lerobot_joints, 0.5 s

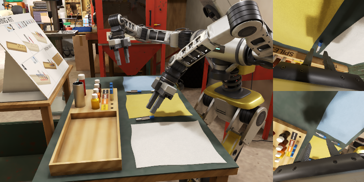R joints 90 75 -69 105 -73 106 -70, 376 -345 162, -5 20 -98, -97 -25 0, 51. L joints 121 8 -127 114 -111 49 101, 444 -10 50, 51 -14 -85, 26 97 0, 32. Torso joints 307. Base. Camera 937 634 453, -51 -78 -37, -83 55 -1
{"right_j1.pos": 89.6, "right_j2.pos": 75.4, "right_j3.pos": -69.1, "right_j4.pos": 104.6, "right_j5.pos": -72.5, "right_j6.pos": 106.3, "right_j7.pos": -70.5, "right_grip.pos": 46, "left_j1.pos": 120.8, "left_j2.pos": 7.9, "left_j3.pos": -127.0, "left_j4.pos": 113.7, "left_j5.pos": -111.1, "left_j6.pos": 49.4, "left_j7.pos": 100.9, "left_grip.pos": 29, "t1.pos": 306.7, "forward.pos": 0.0, "left.pos": 0.0, "turn_left.pos": 0.0}

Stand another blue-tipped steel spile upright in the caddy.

{"right_j1.pos": 89.6, "right_j2.pos": 75.4, "right_j3.pos": -69.1, "right_j4.pos": 104.6, "right_j5.pos": -72.5, "right_j6.pos": 106.3, "right_j7.pos": -70.5, "right_grip.pos": 46, "left_j1.pos": 119.2, "left_j2.pos": 7.4, "left_j3.pos": -127.5, "left_j4.pos": 112.4, "left_j5.pos": -112.3, "left_j6.pos": 49.0, "left_j7.pos": 101.0, "left_grip.pos": 26, "t1.pos": 306.7, "forward.pos": -0.2, "left.pos": 0.0, "turn_left.pos": 0.0}
